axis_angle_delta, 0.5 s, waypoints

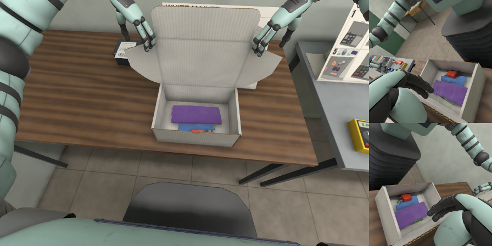R 527 -183 290, 3 -5 -100, -45 89 -6, 58, tips 13 4 105, 18 74 106, 3 75 105. L 522 181 289, 3 6 -100, 43 90 6, 57, tips 13 -5 104, 18 -74 105, 3 -75 105. Base. Head 6 54. Camera 131 7 568, 47 6 -88, 10 -100 -1

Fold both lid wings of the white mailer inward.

right position: 0.0 0.1 -4.6; rotation: 0.39 0.25 -0.89 5.2; gripper: 5.8; thumb: 0.0 0.0 -0.1; index: 0.0 0.0 -0.1; middle: 0.0 0.0 0.0
left position: 0.0 -0.1 -4.7; rotation: -0.39 0.15 0.91 5.6; gripper: 5.8; thumb: 0.0 0.0 0.0; index: 0.0 0.0 0.0; middle: 0.0 -0.1 0.0
base: 0.0 0.0 0.0
